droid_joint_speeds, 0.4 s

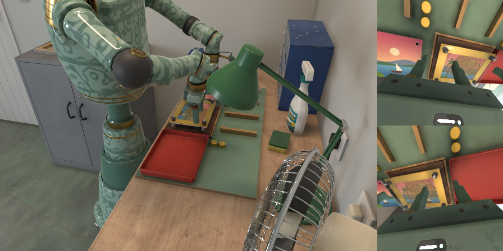R joints 73 34 -99 106 94 -79 97, 381 -98 987, -1 16 -99, 1 -99 -16, 60. L joints 45 33 -64 108 91 -109 98, 381 110 986, 1 -16 -99, 0 -99 16, 60. Torso joints 486. Base. Camera 584 -968 1534, -22 80 -56, 97 26 -1

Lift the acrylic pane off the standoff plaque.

[-0.06, -0.03, -0.08, 0.25, -0.23, 0.10, 0.29, 0.45, -0.19, -0.01, -0.01, 0.26, -0.17, 0.06, 0.16, 0.46, 0.001, 0.000, 0.000, 0.000]
